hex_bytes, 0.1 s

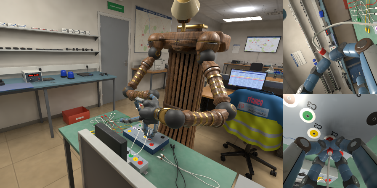R 88 583 885, -3 98 -20, 52 -16 -84, 6, tips 0 -13 178, 13 0 178, 0 12 178, -12 0 178. L -3 326 762, -54 21 82, 48 87 9, 5, tips 0 12 162, 114 0 177, -1 -13 163, -114 0 177. Base. Camera 661, 2 30 95, 100 -5 0

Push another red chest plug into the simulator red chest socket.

8047FB829800800800FFF8008008008008008008008008008008008008067FF7FF800800800FFF800800800800800800800800800800800800800800800
